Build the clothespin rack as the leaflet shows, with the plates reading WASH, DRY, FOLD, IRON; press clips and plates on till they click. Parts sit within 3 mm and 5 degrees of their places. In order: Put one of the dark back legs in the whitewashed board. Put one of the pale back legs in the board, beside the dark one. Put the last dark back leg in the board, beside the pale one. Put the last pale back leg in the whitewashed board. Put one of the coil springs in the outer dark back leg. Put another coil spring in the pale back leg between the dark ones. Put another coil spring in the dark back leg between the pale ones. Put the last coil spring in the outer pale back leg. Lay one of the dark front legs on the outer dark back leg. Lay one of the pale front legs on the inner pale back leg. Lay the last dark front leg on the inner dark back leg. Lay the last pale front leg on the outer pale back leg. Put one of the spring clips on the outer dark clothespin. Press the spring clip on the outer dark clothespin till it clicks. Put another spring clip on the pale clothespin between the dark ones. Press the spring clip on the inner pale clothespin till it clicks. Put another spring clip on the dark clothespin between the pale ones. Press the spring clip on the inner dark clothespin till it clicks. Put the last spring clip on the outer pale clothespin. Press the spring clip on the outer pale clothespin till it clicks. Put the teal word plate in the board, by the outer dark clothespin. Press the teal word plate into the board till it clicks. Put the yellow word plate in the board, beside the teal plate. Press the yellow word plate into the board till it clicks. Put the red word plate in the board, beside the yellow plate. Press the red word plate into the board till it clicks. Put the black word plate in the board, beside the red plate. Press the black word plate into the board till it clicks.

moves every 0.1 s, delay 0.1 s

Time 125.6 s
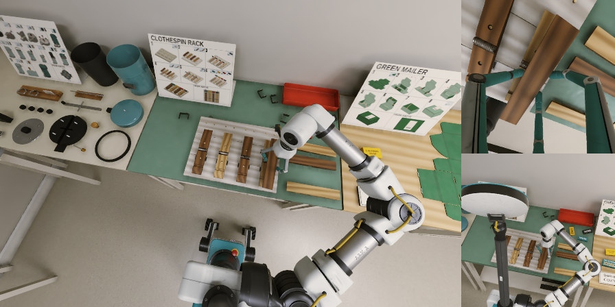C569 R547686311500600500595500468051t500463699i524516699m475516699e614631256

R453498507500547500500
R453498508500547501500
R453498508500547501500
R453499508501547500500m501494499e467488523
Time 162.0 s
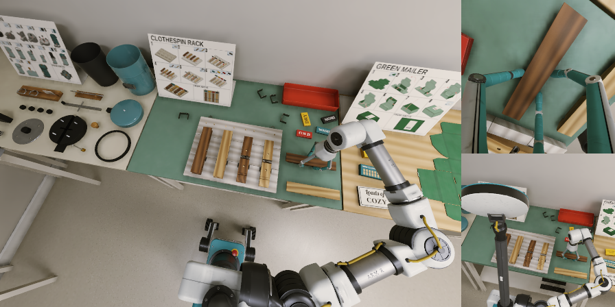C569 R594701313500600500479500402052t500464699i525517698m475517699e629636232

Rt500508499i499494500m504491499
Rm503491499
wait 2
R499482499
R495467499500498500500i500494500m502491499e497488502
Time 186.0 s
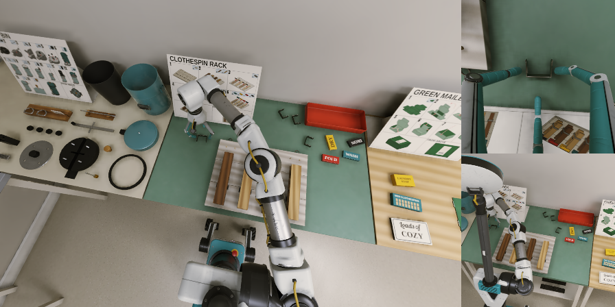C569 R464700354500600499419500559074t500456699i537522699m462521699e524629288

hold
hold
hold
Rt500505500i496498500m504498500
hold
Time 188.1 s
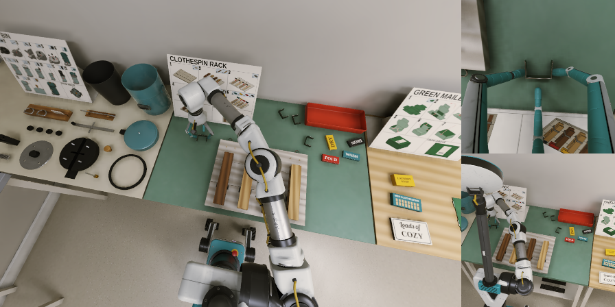C569 R464701354500600499420500559049t500465700i532519700m482510699e525629288

Rm504498500
Rm504497500
Rm504497500
Rm504498500
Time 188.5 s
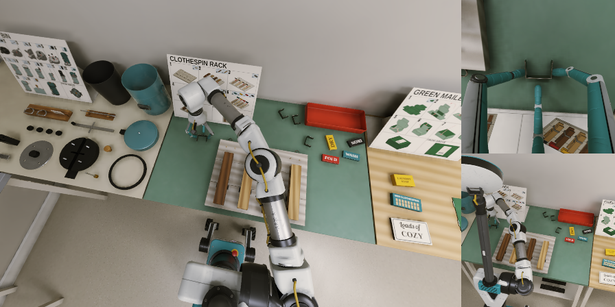C569 R464701354500600499420500559045t500465700i532519700m487507699e525629288

Rm504498500
Rm504498500
Rm504498500
Rm504498500
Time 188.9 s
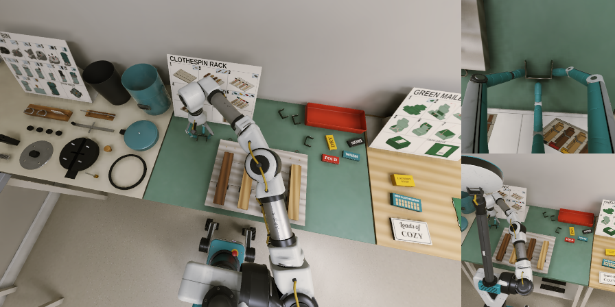C569 R464701354500600499420500559041t500465700i532519700m492505699e525629288

Rm504498500
Rt500501500i499499500m501499500
Rt500506499i493495499m505497498
Rt500511498i487492497m509494495
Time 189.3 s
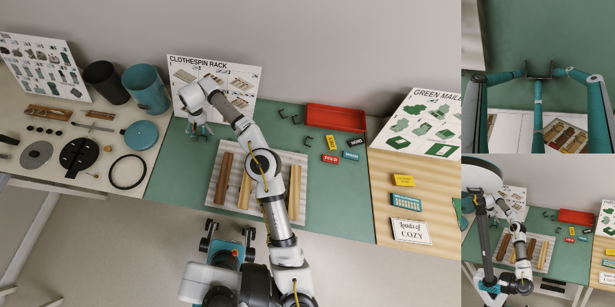C569 R464701354500600499420500559037t500466700i531518700m497502699e525629288

Rt500512497i485491496m512493494
Ri487489496
Rt500512497i487487496m507496497
Rt500511498i488487497
hold
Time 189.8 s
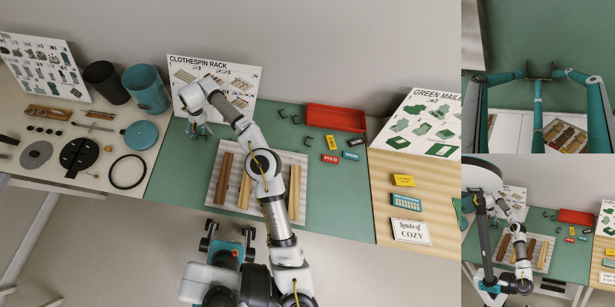C569 R464701354500600499420500559033t500468699i528519699m502499696e525629288

hold
R499484498t500509498i490488497m505498498
R500467498500499500500t500508499i492489498m503499500
R501446495499495500500i492488498
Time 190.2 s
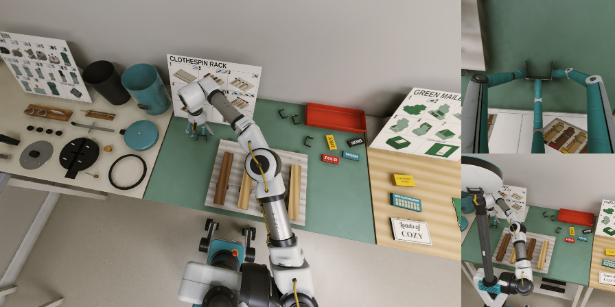C569 R464701354500600499420500559033t500468699i529519699m502499696e525629288

R503436490498489501500t500509498i490488497m504498498
R506443481495478502500t500508498i491489497m503499498
R510457473493467503500m502499499
R513475468491460505500
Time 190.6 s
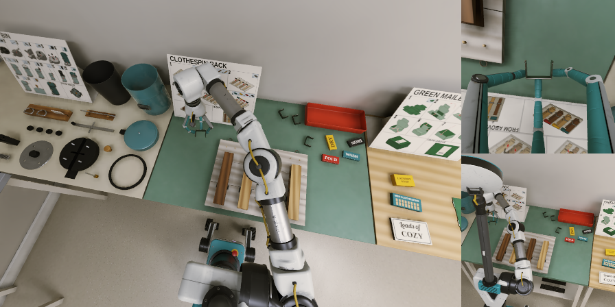C569 R465683352499600497414500551034t500468699i530518700m503499697e523621286

R514486466490457506500t500509499i489488497m503499499e525494502
R514494466490456507500t500511498i487487496m505498497e527499502
R514497465490456509500t500512498i486486496m506497497e527500503
R514499465490457510500e528507504
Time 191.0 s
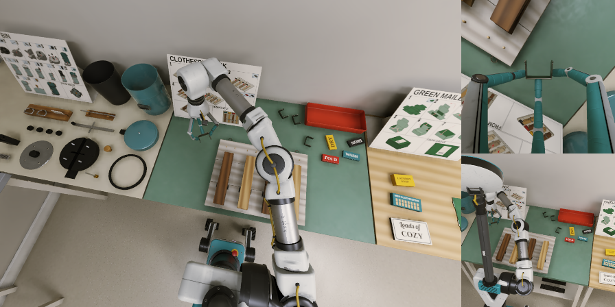C569 R469676341497599487400498507034t500468699i530518699m503499697e532617286

R514500466490457512500i487487496e528510504
R513500466491457513500
R513500466491457514500
R513500465492458516500
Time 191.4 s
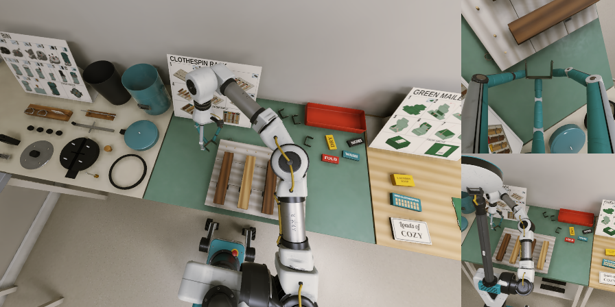C569 R473676330494596474410484461034t500468699i530518699m503499696e542619287

R513500466492459517500
R513500466492459518500
R513500466492459519500i487486496m504498498
R513500466493460521500e524516502
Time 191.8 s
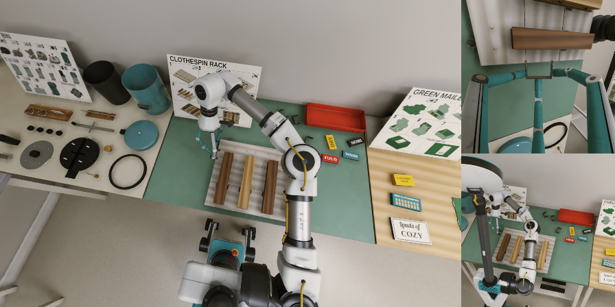C569 R477676318491592463442465427034t500468699i530518699m503499696e551623288

R513500465493461522500e525513500
R513500465493462523500t500510498i489488497m502499500e525513499
R513501465493462524500t500511498i488487496m503499499e524512498
R512501466494462526500i487486496m504498499e523516499
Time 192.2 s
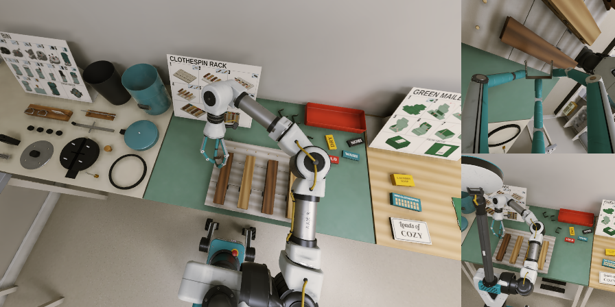C569 R481676307489587452488450414034t500468699i530518700m503499696e560628288

R512500466494463527500m504498498e523521499
R512500466494464528500e523521498
R513502467494466528500e522520498
R512503468495468528500e521522497
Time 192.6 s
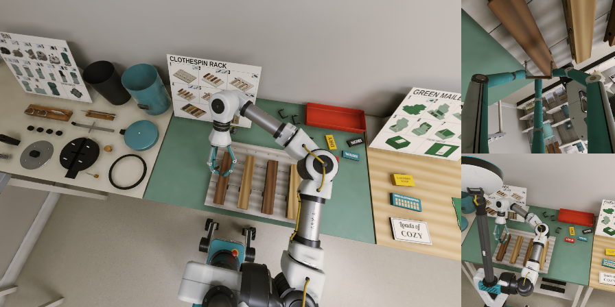C569 R485676295487580441539449423034t500468699i530518699m503499697e568633287

R511504470495472526500
R508509477496478521500
R505513484497485514500
R502511491499492508500
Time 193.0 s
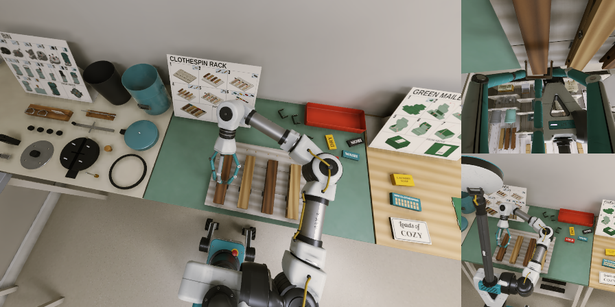C569 R489678285485572432574463444034t500468699i530518699m503499697e574640287

R500506495
R499501498500499501500
Rm502498499
hold
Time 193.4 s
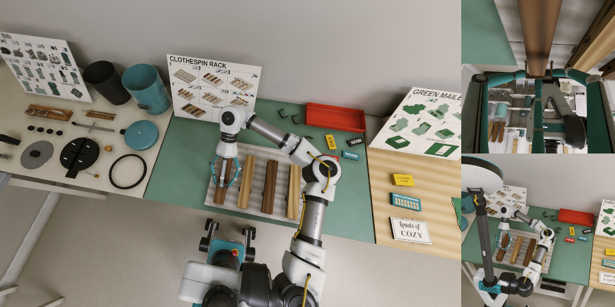C569 R490680283485571431580468450034t500468699i530518699m503499697e576644286

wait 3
R498499499
hold
hold
R497500500500501499500t501509498i489489497m500501500
R495502500500502498500t500507499i491491498m498501501
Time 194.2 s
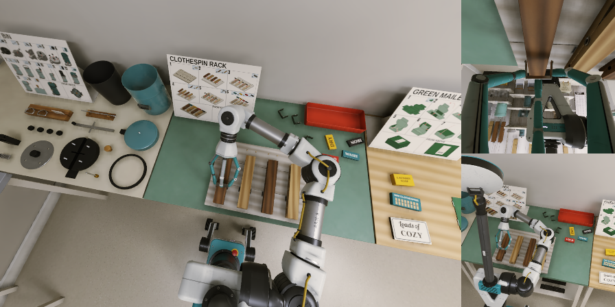C569 R489681283485570431580468450034t500468699i530518699m503499697e575644286

R495505500t500506499i493492498m498502501
R497508499t500505499i494493498m498501501
R499510499i495494499m500499500
R499511499t500504500m500499500
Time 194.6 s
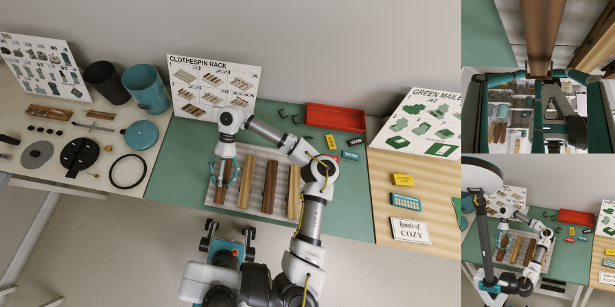C569 R488682283485571431579466449033t500468699i530518699m500500698e574645287

R499512499i495495499
R499512499m499501500
R499510499501500500500t500504499i496495499
R499508499
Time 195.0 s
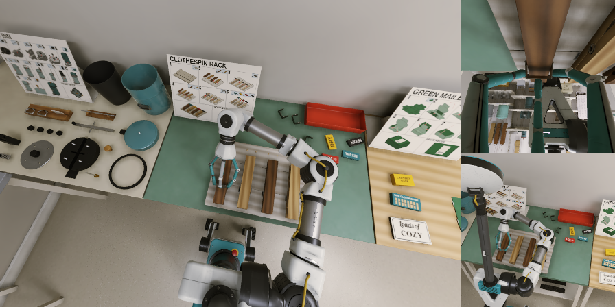C569 R488686283485571431579466449033t500467700i530519700m500500698e575647287

R499507499t500503499
R499506499
R499504500
R499503500
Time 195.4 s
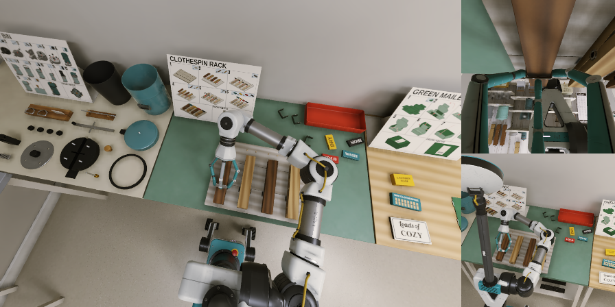C569 R488689283485571431579467448033t500467699i530519700m499500698e575648287

hold
Ri497494499m499501501
hold
Ri497495499m500499500
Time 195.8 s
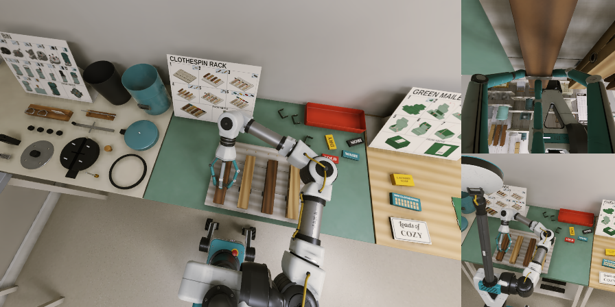C569 R489690284485571431579467448034t500467699i530519699m499501698e575648287

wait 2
Rt500502500i498498500m500501500
Rt500499500i500500501
Ri501500500m499501500
Rt500498500i501500500m498501500
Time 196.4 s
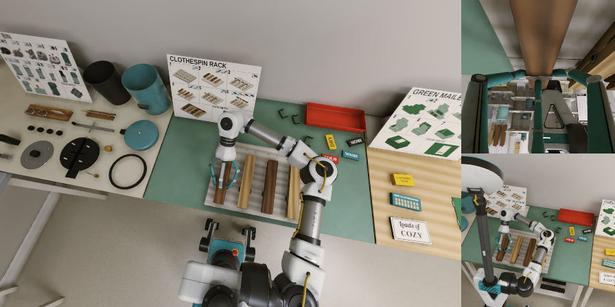C569 R488690283485571431579467448036t500466699i531520700m498501698e575648287

Rt500498500i502501499m497502500
Rt500497500i503501500m497502501
Rt500492500i507504500m488507501
Rt500490500i509504500m481511501
Rt500493500i506503500m478512500
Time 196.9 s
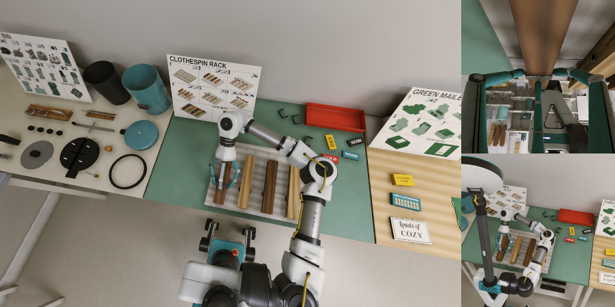C569 R488690283485571431579467448046t500461699i535521700m493504699e575649287

Rt500499500i502500500m480511500
Rt500503500i498498500m487507500
Rt500504500i497498500
Rt500503500i496498500
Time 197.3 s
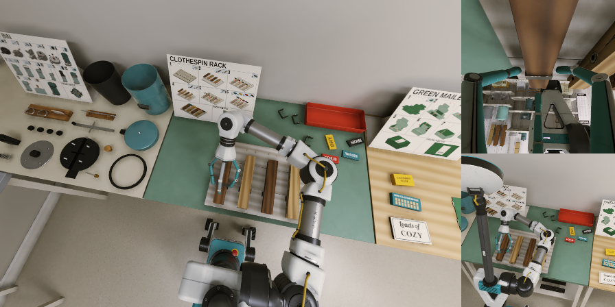C569 R488690283485571431579467448072t500456699i540523700m468519699e575649287

Rt500502500i496498500
hold
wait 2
R499490498504500499500
R498482497508500498500
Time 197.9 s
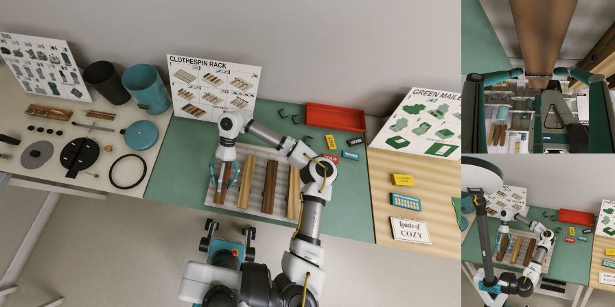C569 R488690283485571431579467448068t500459699i535521700m466520699e575648287

R498476496516500496500
R498478495521501495500
R498485496518501496500
hold
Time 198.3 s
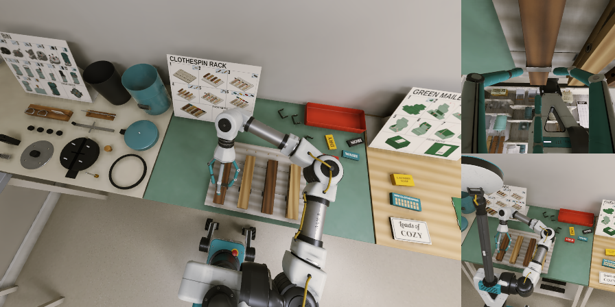C569 R488685283487580442578472444068t500459699i535521700m465520699e576641286

hold
R499499500
hold
hold
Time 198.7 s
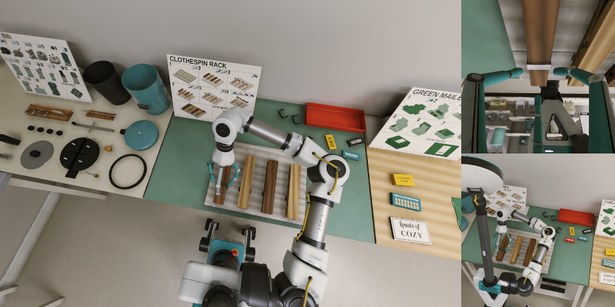C569 R488683283489585449577475441068t500459699i535521700m465520699e577636285

R499499498505500498500t500506500i495497500m505497500e502491498
R499500497511500497500t500511500i490494500m510495500
R499500496516500496500t500512500i490494500m510494500
R499500495518500496500t500511500i490494500m510494500
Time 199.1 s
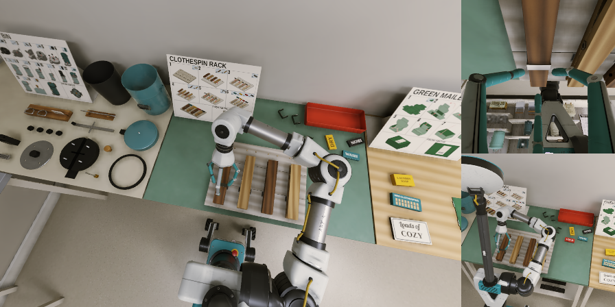C569 R488683283490588453577477440057t500465700i530518700m470517699e577634284

R499501496519500496500t500511497i486492496m513492496
R498501496519501496500t500501500i499499500m501500500
R499502495519501496500t500505499i494497499m506497499
R499503496517501496500t500517495i481489493m519489493
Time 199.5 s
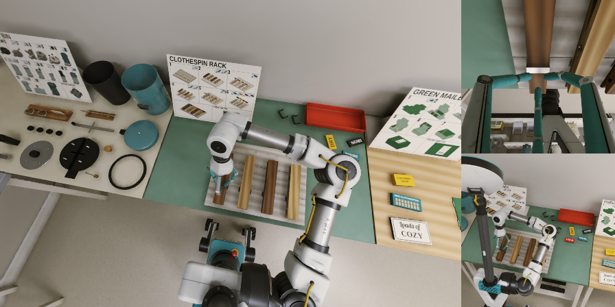C569 R489684283494596472576486436028t500478698i517510698m483510697e578626282

R499504497513500497500t500503499i496498499m504498499
R499506498509500498500t500492503i509505503m491505503
R499508498i514508505
R499510498
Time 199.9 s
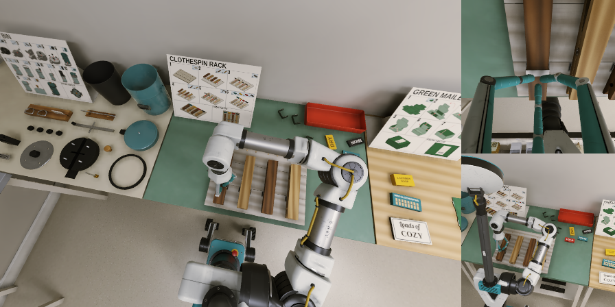C569 R489686284498599488575494434020t500481698i513508697m487508697e578621281

R499509499
R499510499
R499511499i501500501
R499513499499500499500
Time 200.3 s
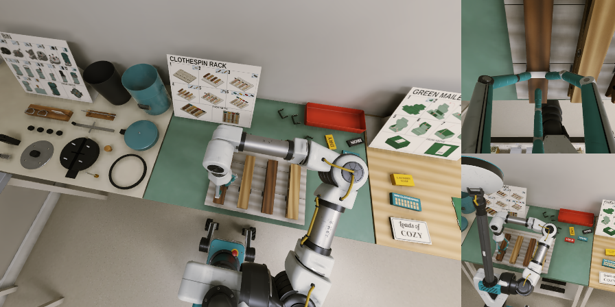C569 R489688284497600491575496434033t500477699i519512698m480512699e578622281

Ri502499502
Rt500498501
Rt500499501m502499500
Rt500504499i494495499m508495498
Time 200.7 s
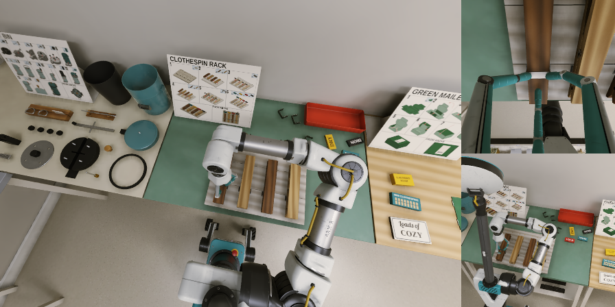C569 R489688285498600491575496433033t500478699i519512698m480512699e578622282

Rt500510497i488492496m515491495
Rt500512497i485490496m515491495
hold
Rt500494504i511506504m486508504
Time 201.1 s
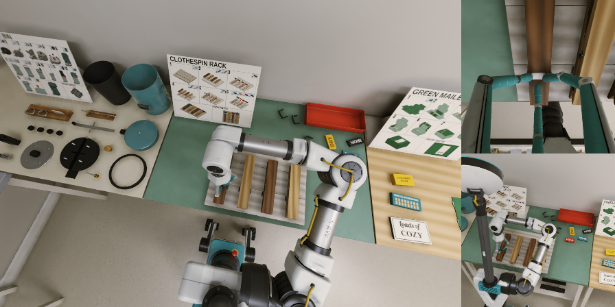C569 R488689285497600492575496433011t500483696i510506695m494504695e578622281

R503504495t500486505i518510505m480512505
R503495496t500478505i521512504m478513504
R501487497t500470504i525515503m483510501
R499478499t500465502i528517502m486508500e498487496
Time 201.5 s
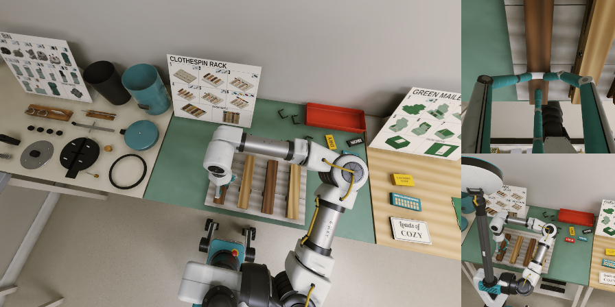C569 R489688284497600491575496433034t500478698i519510697m477513699e579622281

R498476499t500482500i516510500e498487496
R498481499t500502499i502501500
Rt500510499i495497500
Rt500509499m499501500
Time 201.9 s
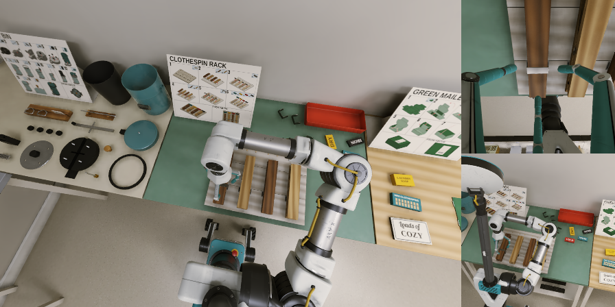C569 R489681284498599490575495434081t500450700i542524700m463521699e578618279

R499499499i497498500
hold
hold
B504492500
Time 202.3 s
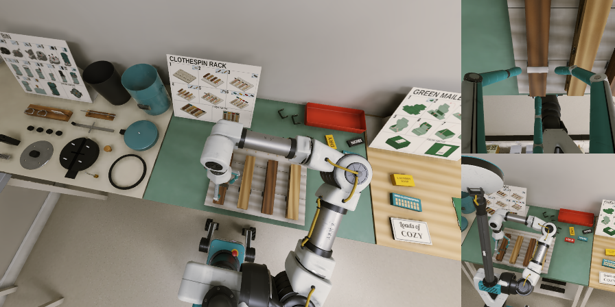C569 R489681283498599490575495434075t500456699i538522700m462522699e578617279

B510478500
B516463500
B520452500
B522448500
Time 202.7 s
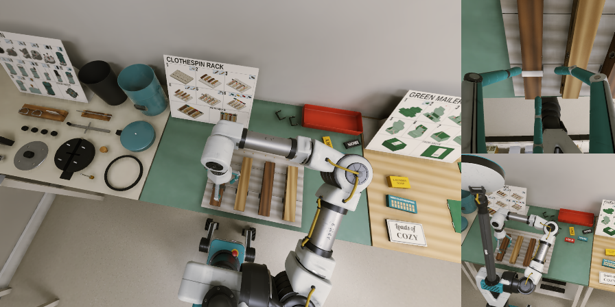C569 R492681283499599490575494434074t500456699i538522700m462522699e586618279

B522451500
B518461500
B512475500
hold
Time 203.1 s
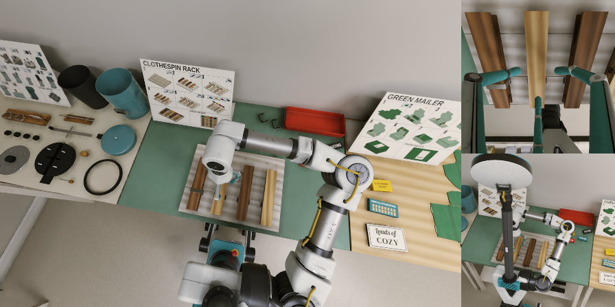C569 R488681283497599490575495434074t500456699i538522700m462522699e576617279

hold
hold
hold
hold
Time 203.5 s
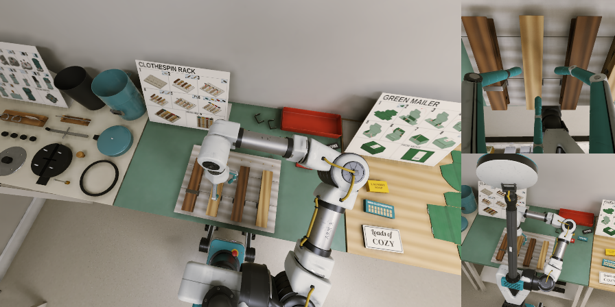C569 R487681284499599490575494434074t500456699i538522700m462522699e575617280

hold
hold
hold
hold
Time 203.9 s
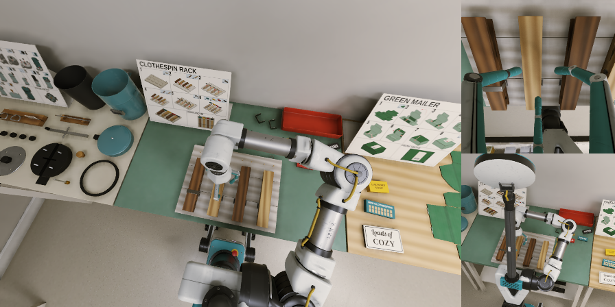C569 R489681283498599490575495434074t500456699i538522700m462522699e578617279

hold
R511500508500509499500
R524501519501518498500
R541501532501530497500
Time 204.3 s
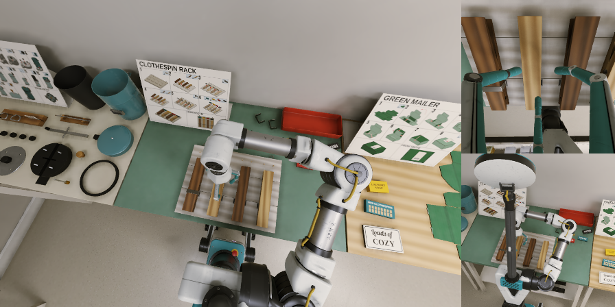C569 R490681284498599490574494433074t500456699i538522700m462522699e578617279

R552502540502537496500
R560503545502543496500
R563503547502545496500
R564503548502547496500e535501476
